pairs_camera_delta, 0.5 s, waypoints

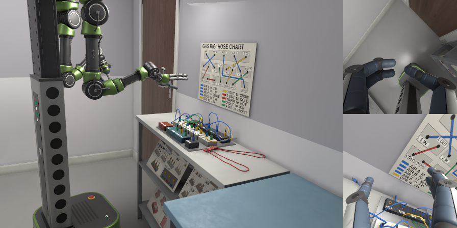R 54 -198 1677, 90 12 41, 42 -42 -81, 117, tips 0 -68 148, 12 67 149, -12 65 149. L -511 -237 2018, -14 83 54, 88 36 -31, 16, tips 0 17 130, 12 -16 131, -12 -16 130. Base. Camera 1334, 3 -97 -24

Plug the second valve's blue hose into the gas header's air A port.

R: position x=+0 y=-12 z=+1 rotation rx=+0.0 ry=-0.7 rz=+3.8 grip=-8 thumb thumb_x=+0 thumb_y=+6 thumb_z=-2 index index_x=+0 index_y=-6 index_z=-2 middle middle_x=+0 middle_y=-3 middle_z=-2 | L: position x=+0 y=+0 z=+0 grip=+1 thumb thumb_x=+0 thumb_y=+0 thumb_z=+0 index index_x=+0 index_y=+1 index_z=+0 middle middle_x=+0 middle_y=+1 middle_z=+0 | base forward=+0 left=+0 turn_left=+0.0
